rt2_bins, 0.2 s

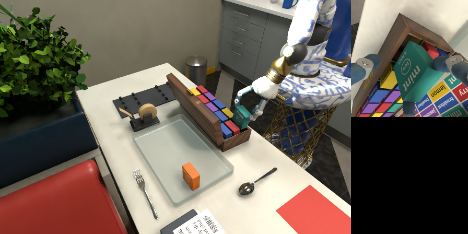R 437 61 136, 37 -19 -91, 93 -1 38, 73, tips 0 -50 147, 37 21 147, -36 20 147. Base. Camera 983 482 674, -36 -66 -66, -86 51 -4

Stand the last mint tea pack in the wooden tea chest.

0 127 128 120 128 128 128 151 128 128 128 128 128 128 128 128 128 128 128 128
